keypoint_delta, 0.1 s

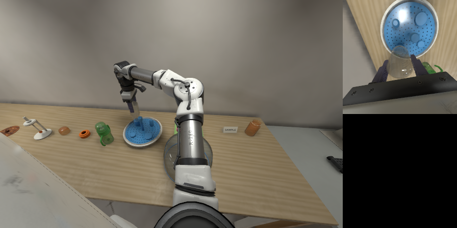R -226 416 544, 0 100 0, -2 0 -100, 57. Base. Head 26 41. Camera 594, 0 65 76, 100 0 0

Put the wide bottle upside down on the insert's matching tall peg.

R500502500500500491500500509
